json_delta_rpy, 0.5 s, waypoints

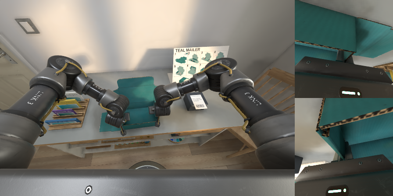R 505 -56 31, 50 7 -86, -13 99 0, 8. L 453 164 22, 48 6 -87, -13 99 0, 2. Base. Head 0 53. Camera 121 1 664, 61 0 -79, 0 -100 0

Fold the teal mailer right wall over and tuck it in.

{"right": {"position": {"x": 1.0, "y": -0.9, "z": -24.5}, "rotation": {"roll": 0.2, "pitch": 0.3, "yaw": 0.1}}, "left": {"position": {"x": 0.9, "y": 0.1, "z": -10.1}, "rotation": {"roll": 0.3, "pitch": -0.5, "yaw": -0.1}, "grip": 0.00}, "base": {"forward": -0.2, "left": 0.0, "turn_left": 0.0}}
